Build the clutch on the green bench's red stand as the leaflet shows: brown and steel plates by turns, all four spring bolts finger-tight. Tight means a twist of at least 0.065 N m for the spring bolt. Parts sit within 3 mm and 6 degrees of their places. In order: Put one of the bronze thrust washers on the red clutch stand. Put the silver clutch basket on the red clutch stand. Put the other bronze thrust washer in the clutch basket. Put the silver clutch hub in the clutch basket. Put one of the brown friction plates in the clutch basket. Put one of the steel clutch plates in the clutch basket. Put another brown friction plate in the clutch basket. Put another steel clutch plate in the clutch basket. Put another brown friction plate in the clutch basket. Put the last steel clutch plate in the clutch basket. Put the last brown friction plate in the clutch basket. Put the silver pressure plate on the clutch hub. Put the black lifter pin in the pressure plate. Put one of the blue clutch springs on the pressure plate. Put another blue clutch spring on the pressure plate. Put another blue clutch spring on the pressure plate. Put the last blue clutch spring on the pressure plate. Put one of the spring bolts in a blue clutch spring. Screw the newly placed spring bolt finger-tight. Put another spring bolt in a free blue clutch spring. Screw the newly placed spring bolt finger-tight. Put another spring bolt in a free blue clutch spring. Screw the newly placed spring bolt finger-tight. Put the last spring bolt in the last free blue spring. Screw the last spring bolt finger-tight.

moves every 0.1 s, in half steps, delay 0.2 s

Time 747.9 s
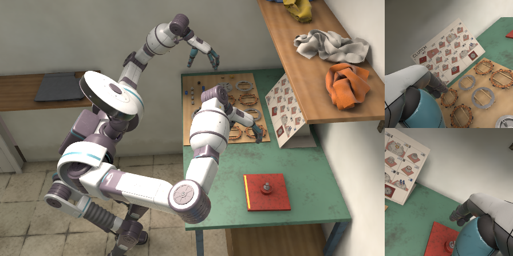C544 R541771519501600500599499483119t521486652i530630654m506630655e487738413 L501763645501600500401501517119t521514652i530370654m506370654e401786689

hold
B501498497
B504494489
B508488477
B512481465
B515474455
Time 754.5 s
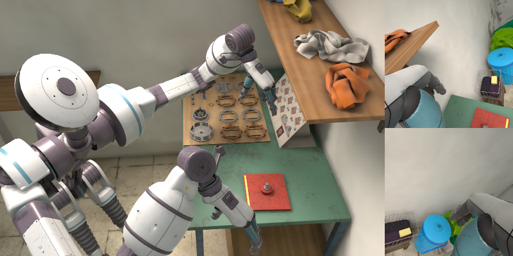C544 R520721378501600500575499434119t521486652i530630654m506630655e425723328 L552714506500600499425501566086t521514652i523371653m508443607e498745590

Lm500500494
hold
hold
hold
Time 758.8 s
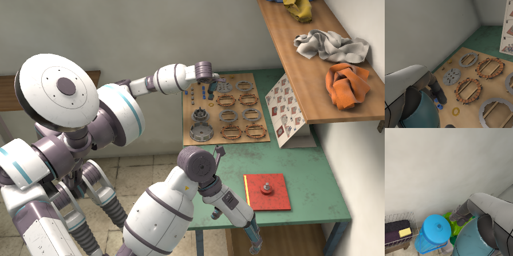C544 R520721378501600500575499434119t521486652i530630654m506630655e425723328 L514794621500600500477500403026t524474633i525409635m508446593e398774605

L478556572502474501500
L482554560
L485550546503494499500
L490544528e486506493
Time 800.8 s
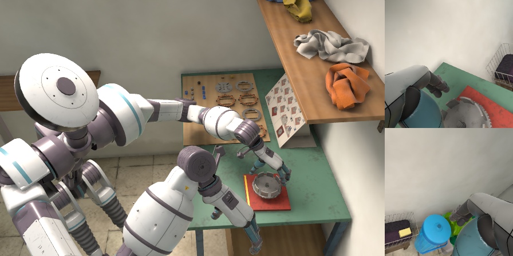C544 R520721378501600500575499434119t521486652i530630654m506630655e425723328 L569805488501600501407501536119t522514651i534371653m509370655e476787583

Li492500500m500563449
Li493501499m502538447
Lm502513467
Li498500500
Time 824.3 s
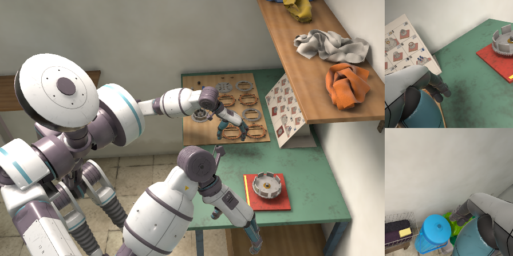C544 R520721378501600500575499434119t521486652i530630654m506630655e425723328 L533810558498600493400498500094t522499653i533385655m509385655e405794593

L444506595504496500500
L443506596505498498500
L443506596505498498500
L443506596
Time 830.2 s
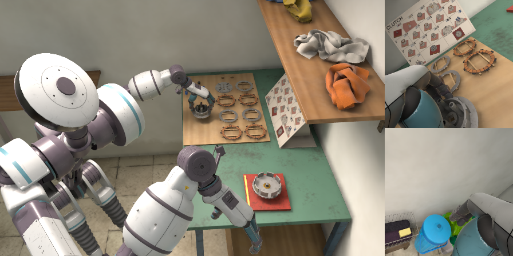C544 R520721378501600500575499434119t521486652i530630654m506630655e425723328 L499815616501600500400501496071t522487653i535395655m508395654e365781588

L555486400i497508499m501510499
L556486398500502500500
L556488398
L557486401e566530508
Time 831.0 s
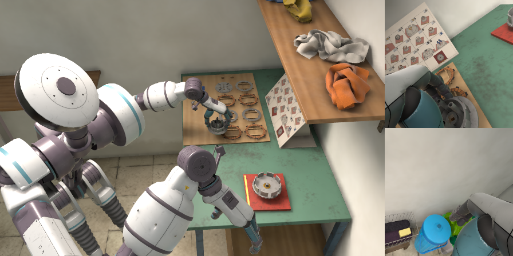C544 R520721378501600500575499434119t521486652i530630654m506630655e425723328 L520810578501600500400501497071t522487653i534395655m508396654e385790591

L556486398
L556486398
L556486398498502499500
L556486398
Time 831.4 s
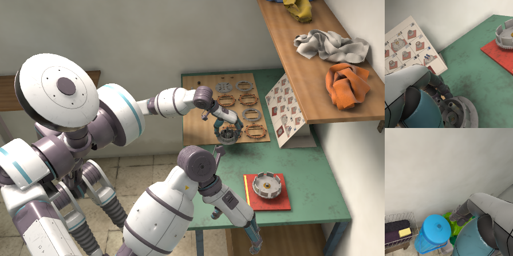C544 R520721378501600500575499434119t521486652i530630654m506630655e425723328 L531808557501600499400501498071t522487653i534395655m508396654e403795592

L556486398
L556486398
L556488398498502499500
L556490398
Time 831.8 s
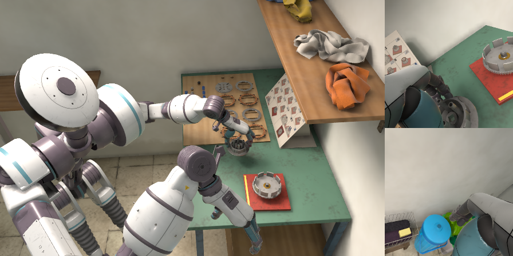C544 R520721378501600500575499434119t521486652i530630654m506630655e425723328 L543805536501600499400501498071t522487653i534395655m508396654e425797591

L554492397
L553494399
L550494404
L547496414
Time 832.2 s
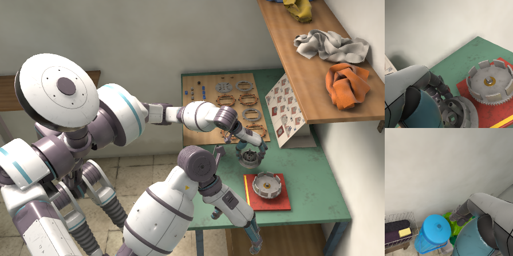C544 R520721378501600500575499434119t521486652i530630654m506630655e425723328 L554804516501600498400501499071t522487653i534395655m508396654e449797587

L542498425
L534502434498502499500
L527502449
L521502459
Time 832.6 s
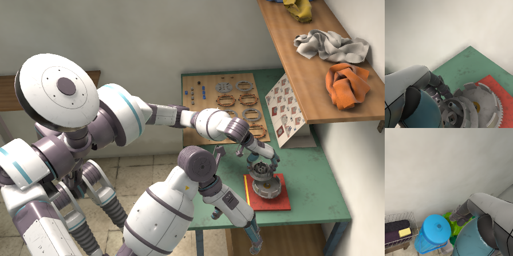C544 R520721378501600500575499434119t521486652i530630654m506630655e425723328 L564803498501600499400501499071t522487653i534395655m508396654e469795580

L514504473
L506506485
L501506494
hold
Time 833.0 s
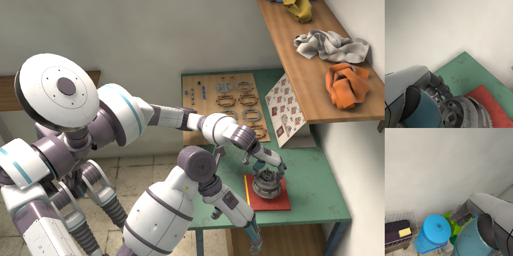C544 R520721378501600500575499434119t521486652i530630654m506630655e425723328 L569804489501600498400501500071t522487653i534395655m508396654e477795575

hold
hold
hold
L500500500
L499506502
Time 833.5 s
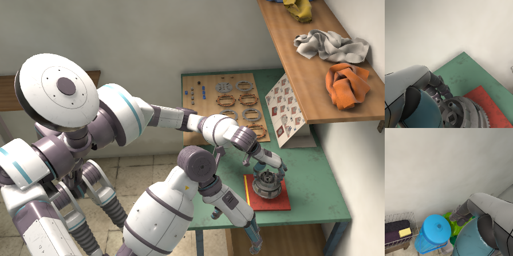C544 R520721378501600500575499434119t521486652i530630654m506630655e425723328 L569805488501600498400501500071t522487653i534395655m508396654e476796574

L499510502
L499512502e495498506
L500510500
L500510500
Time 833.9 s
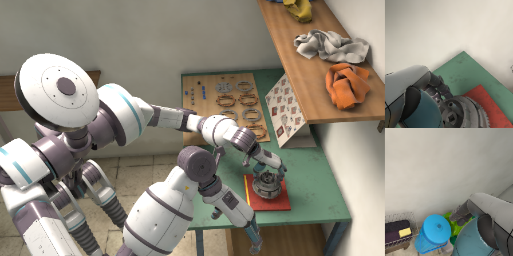C544 R520721378501600500575499434119t521486652i530630654m506630655e425723328 L569807488501600498400501500071t522487653i534395655m508396654e476796574

L500508500
L500506500
L498504499
L498504499t499482499i497508500m502509499
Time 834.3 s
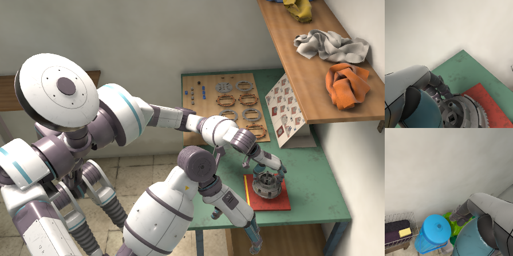C544 R520721378501600500575499434119t521486652i530630654m506630655e425723328 L569809488501600498400501500071t522487653i534395655m508396654e475796575

L500504500
L500504500
L500504500
L500504500
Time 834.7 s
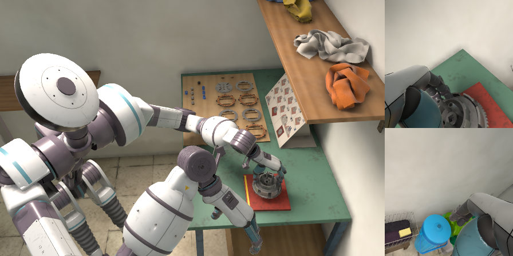C544 R520721378501600500575499434119t521486652i530630654m506630655e425723328 L569810488501600498400501500071t521487653i534395655m508395655e474796575

hold
L498500499
hold
hold
Lt501484499
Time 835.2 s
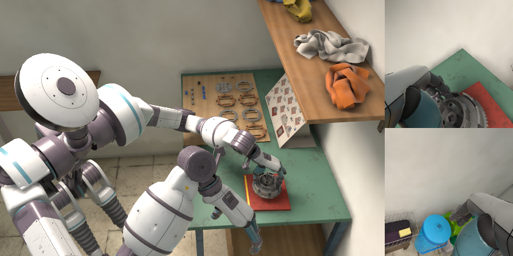C544 R520721378501600500575499434119t521486652i530630654m506630655e425723328 L569811488501600498400501500071t521486653i534395655m508395655e474797575

L500500500t501492500i498504500m501505500
Lt500501500i500499500m500500501
Lm500499500
Lt500501500i500499500
Li500499500m500498499
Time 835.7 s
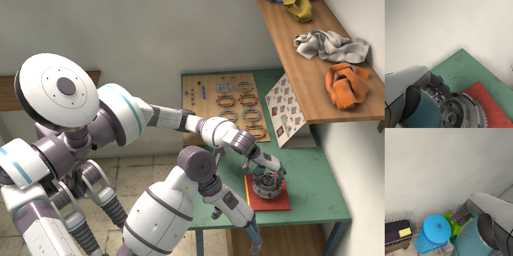C544 R520721378501600500575499434119t521486652i530630654m506630655e425723328 L569811488501600498400501500072t521487654i534394655m508395655e474797575

Lt500503500i500498500m500498500
Lt500505500i500496500m500495500
Lt499506500i499495500m501495500
Lt499507500m501494500
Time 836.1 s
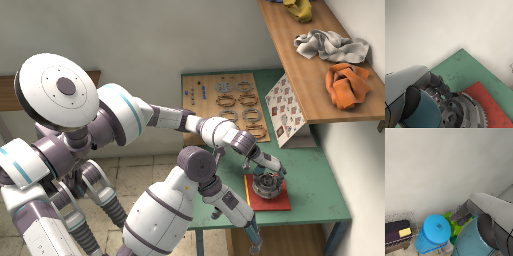C544 R520721378501600500575499434119t521486652i530630654m506630655e425723328 L569811488501600498400501500072t521487654i535393655m508394655e474797575

Lt499508500i499495500m501494500
Lt499510499i499494499m501493500
hold
Lt499512499m501493500
Li500494500m501492500
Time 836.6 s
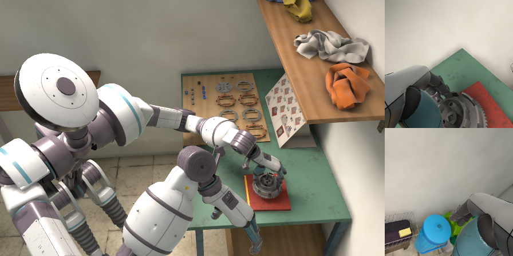C544 R520721378501600500575499434119t521486652i530630654m506630655e425723328 L569811488501600498400501500073t521486654i534392655m508393655e474797575

Lt499513500i500493500
Lt499514500m502491500
Lt499515499
Lt499516499i500492499m502490500
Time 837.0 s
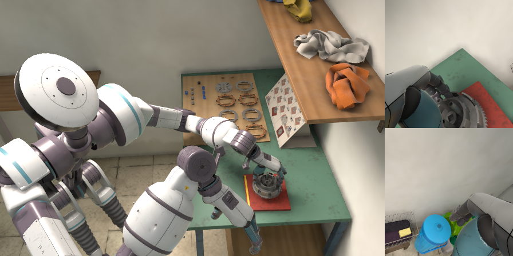C544 R520721378501600500575499434119t521486652i530630654m506630655e425723328 L569811488501600498400501500073t521486653i534392655m508393655e474797575

L500498500t499517499
L500492500t499518499i499491499m501489500
L500480500t498519498
L500468500m500493500
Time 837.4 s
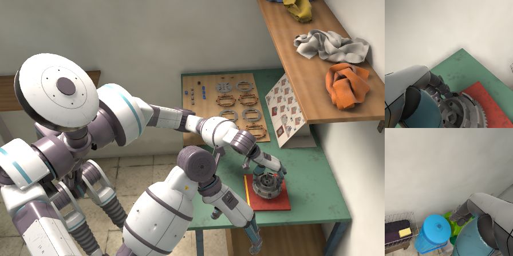C544 R520721378501600500575499434119t521486652i530630654m506630655e425723328 L569811488501600498400501500074t521487654i534392655m508393655e474797575

L500456500t501499500i500504500m500502500
L500450500t501493501i500506500m500504500
L500460500t501492501i500506500m500505500
Lt501494501i500504501m500505500
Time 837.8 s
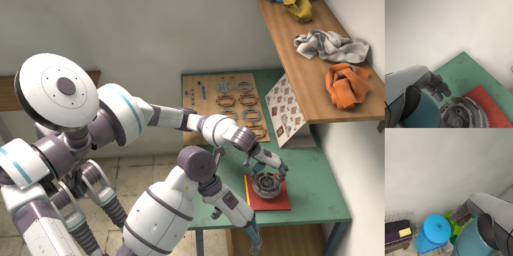C544 R520721378501600500575499434119t521486652i530630654m506630655e425723328 L569805488501600498400501500100t520504652i534384654m509382655e477795575

L500496500t501495500i500502500m500505500
Lt500497500i500503500m500501500
Lt500501500i500501500m500498500
Lt500504500i500498500m500499500
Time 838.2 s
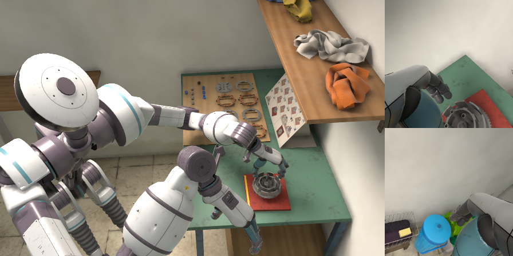C544 R520721378501600500575499434119t521486652i530630654m506630655e425723328 L569800488501600498400501500085t521495653i533391655m509389655e479793574

Lt500507500i497493501m498516496
Lt500510500i493485500m498540478
Lt501511500i492486500m499553451
Lt500513498i493490498m501539446
Li494494498
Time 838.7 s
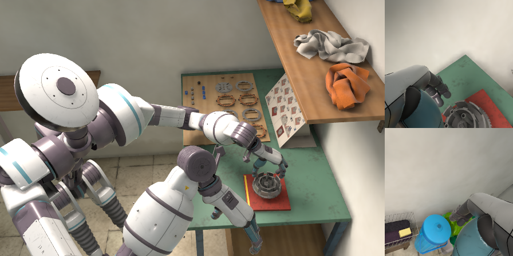C544 R520721378501600500575499434119t521486652i530630654m506630655e425723328 L569799488501600498400501500085t521501653i530384655m508407648e479793574

Lt500505499i497496499
Li498495498m500500495
hold
hold
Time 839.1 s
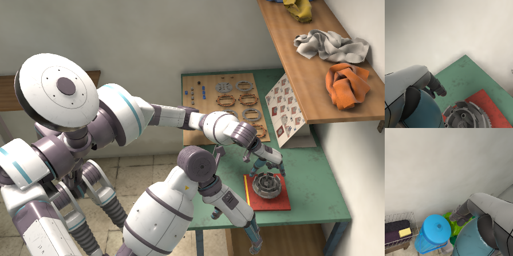C544 R520721378501600500575499434119t521486652i530630654m506630655e425723328 L569799488501600498400501500083t521513652i522373654m509446595e479793574

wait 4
L499500511t500498501i500502501
L496502525
L492504545500498500500
L487506563500494500500
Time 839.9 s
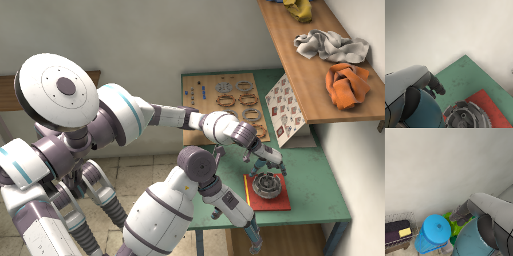C544 R520721378501600500575499434119t521486652i530630654m506630655e425723328 L569799489501600498400501500085t522513652i522371653m508445593e479793575

L483508584500488500500
L480508598500484500500
L478510606502480501500
L477512608502478501500
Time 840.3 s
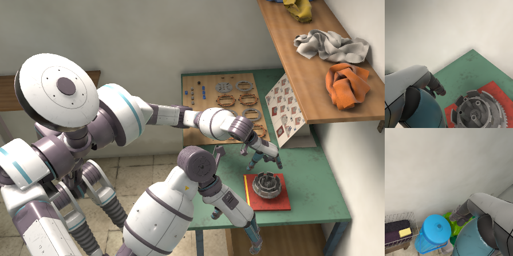C544 R520721378501600500575499434119t521486652i530630654m506630655e425723328 L566801501501600498400501496082t522512653i522373654m508445593e469795580

L477514608502476501500e427510523
L478516610502474501500e429508519
L478516610502472501500e434508515
L479516609502472501500
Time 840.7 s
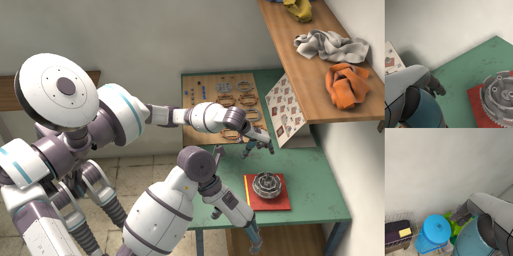C544 R520721378501600500575499434119t521486652i530630654m506630655e425723328 L562803523501600497402501481082t522512653i522373654m508445593e453798585

L479516609502470501500
L479516609504470500500
L477518608504470502500
L477516608502468501500
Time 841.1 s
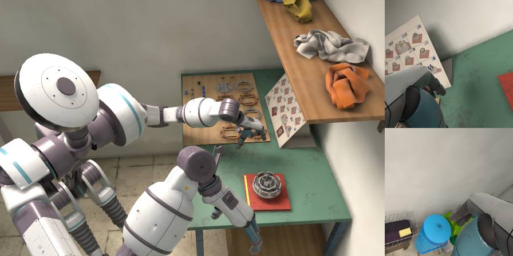C544 R520721378501600500575499434119t521486652i530630654m506630655e425723328 L557807548501600498408500460082t522512653i522373654m508445593e437801587

L478516610502468501500e458502503
L478516610502468501500e461498505
L479516609504470502500
L477516608502470501500
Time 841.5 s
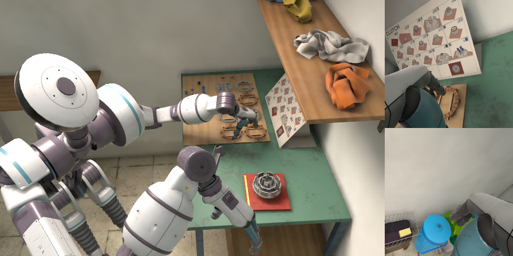C544 R520721378501600500575499434119t521486652i530630654m506630655e425723328 L553809567501600498418500443082t522512653i522373654m508445593e430802586

L477516608503470499500
L477516608503470499500
L479518609504470502500
L479518609504472502500e489494508
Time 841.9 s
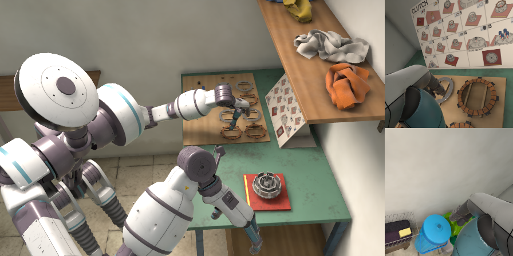C544 R520721378501600500575499434119t521486652i530630654m506630655e425723328 L549813590501600498432500427082t522512653i522373654m508445593e424802586

L480516607502474501500e490492511
L479516609502476501500e491492509
L480514607503476499500e496492507
L481514605503478499500
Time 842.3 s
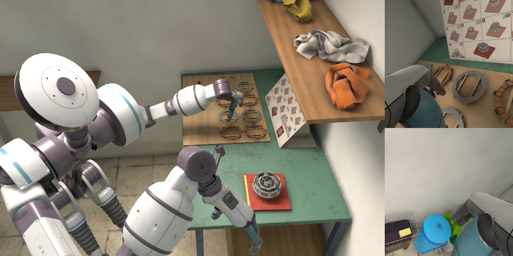C544 R520721378501600500575499434119t521486652i530630654m506630655e425724328 L544816612500600499447499415082t522511653i522373654m508445593e421802587

L480514598503482499500
L482514590502486501500
L486512578502492501500
L488510566503496499500
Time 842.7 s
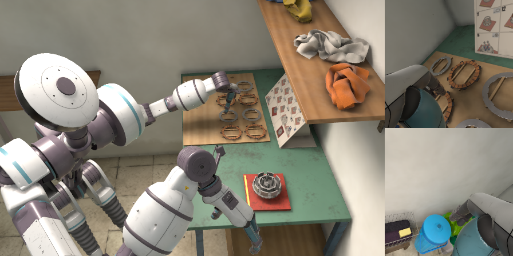C544 R520721378501600500575499434119t521486652i530630654m506630655e425723328 L540819634500600499461499408082t522511653i522373654m508445593e421800589

L491508552
L492506541
L496504529
L497504519
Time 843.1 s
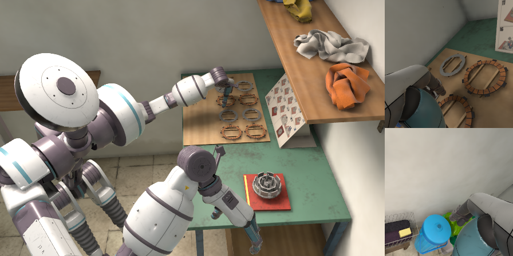C544 R520721378501600500575499434119t521486652i530630654m506630655e425723328 L537821648500600500464500407082t522511653i522373654m508445593e420798591

L500502509
hold
hold
hold
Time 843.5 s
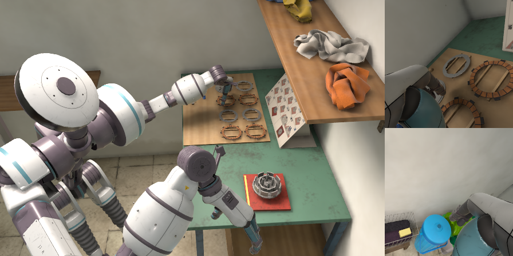C544 R520721378501600500575499434119t521486652i530630654m506630655e425723328 L536822652500600500464500407082t522511653i522373654m508445593e420798591

hold
L498508499
L498518499
L498526499499498497500e492506494
L498528499
L497526501
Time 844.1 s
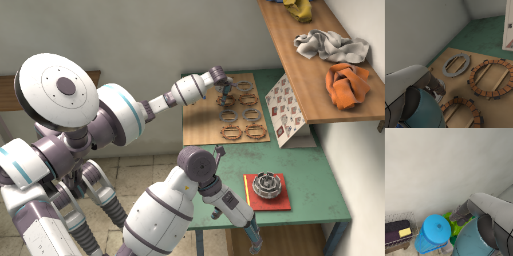C544 R520721378501600500575499434119t521486652i530630654m506630655e425723328 L536823652500600500464501407082t522511653i522373654m508445593e420798591

L500520500
L500512500
L500506500
hold
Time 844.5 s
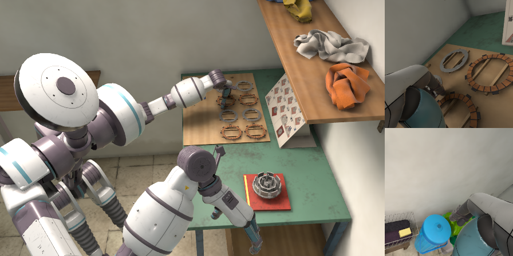C544 R520721378501600500575499434119t521486652i530630654m506630655e425723328 L536829652501600500465500406082t522511653i522373654m508445593e419799590

Lt500497501i500502501
Lt500493501i500505501
Lt500490501i500508501
Lt500488500i500510500
Lt500490500i500506500
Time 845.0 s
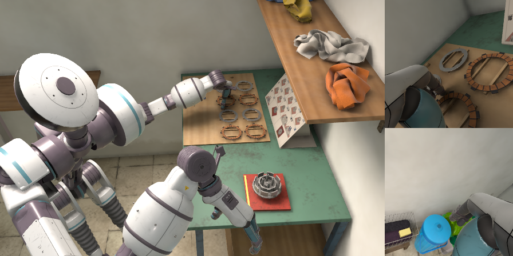C544 R520721378501600500575499434119t521486652i530630654m506630655e425723328 L536829652502600500465500406080t522510653i522374654m508445593e419800589

Lt500498500i500503500
Lt500497501i500505501m500500499
Lt500493502i500509502m500500496
Lt500491502i500510502
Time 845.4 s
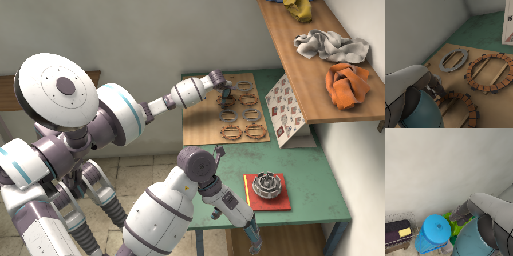C544 R520721378501600500575499434119t521486652i530630654m506630655e425723328 L536829652502600500465500406070t522503653i522381654m508445593e419800589

Lt500490501i500510501m500500496
Lm500500496
L500504500m500500496
L500500500
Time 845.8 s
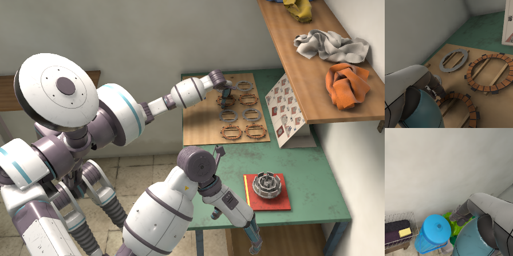C544 R520721378501600500575499434119t521486652i530630654m506630655e425723328 L536829652502600500465501406069t521503654i521382655m508445589e419799589

L500498500m500500496
L502492501
L502482501m500500496
L500472500m501500496
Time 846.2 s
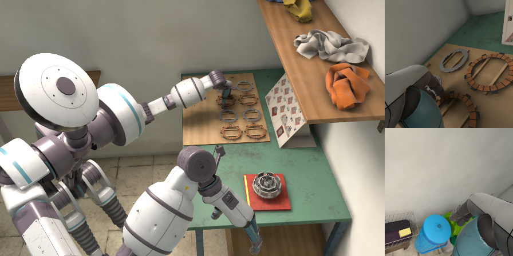C544 R520721378501600500575499434119t521486652i530630654m506630655e425723328 L536829652502600500465501406069t521503653i521383654m508445584e419799589

L498458499
L500450500
L503464499
L500486500
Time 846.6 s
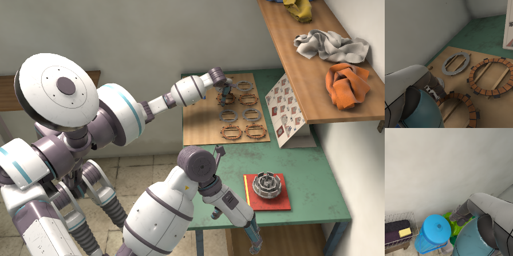C544 R520721378501600500575499434119t521486652i530630654m506630655e425723328 L536822652502600500465501406069t521503653i521383654m509445579e420797591

hold
L500500500
L501500498
L502498488
L504496475
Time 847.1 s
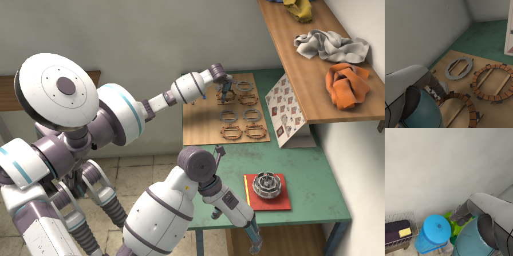C544 R520721378501600500575499434119t521486652i530630654m506630655e425723328 L536819652502600500465501406069t521503653i521383654m509445579e420797592

L510494455500504500500
L514492435500508500500
L518488414500516500500e494508495
L521486400499522502500e493506496
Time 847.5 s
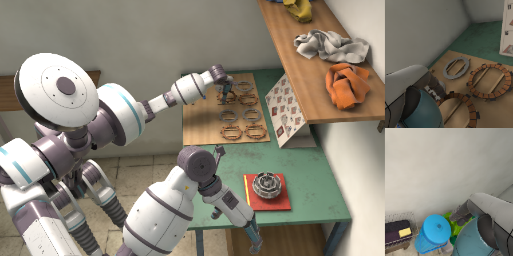C544 R520721378501600500575499434119t521486652i530630654m506630655e425723328 L537818647502600500464501407069t521503653i521383654m509445579e420798591

L523484392499526502500e496504495
L525484389498528499500e498504495
L525486389498530499500
L525486389497532501500
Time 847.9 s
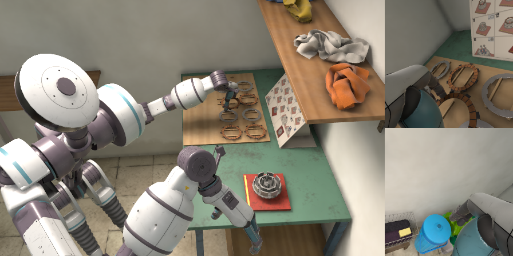C544 R520721378501600500575499434119t521486652i530630654m506630655e425723328 L541816628501600501452501412069t521503653i521383654m509445579e419800589

L526484387497536501500
L526484387497536501500
L525484389497538501500
L525484389497538501500e517492507
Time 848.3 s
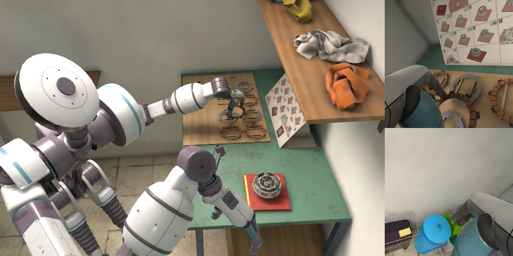C544 R520721378501600500575499434119t521486652i530630654m506630655e425723328 L546813605502600500433501425069t521503653i521383654m509445579e419800589

L525484389498540499500e520490508
L526484387498540499500e527490509
L526484387497540501500
L526484387497540501500
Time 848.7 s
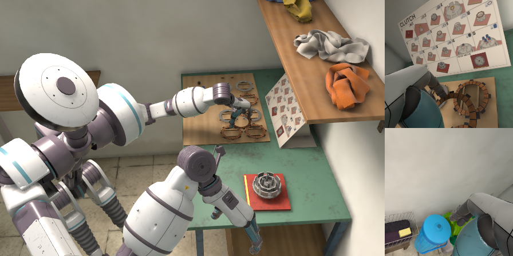C544 R520721378501600500575499434119t521486652i530630654m506630655e425723328 L550809582501600500416501445069t521503653i521383654m509445579e422799590

L527484388497540501500
L525484389498540499500
L525482389496538498500
L526484387496538500500
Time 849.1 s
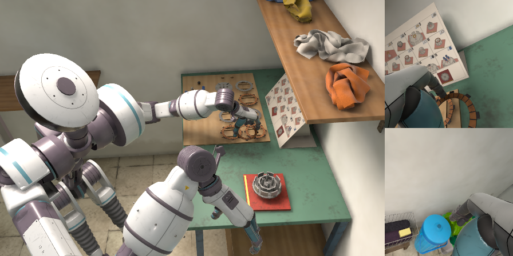C544 R520721378501600500575499434119t521486652i530630654m506630655e425723328 L555807559501600500404501470069t521503653i521383654m509445579e430797591

L527484388497536501500e568478504
L527484388498536499500
L526484387498534499500
L526486387497532501500
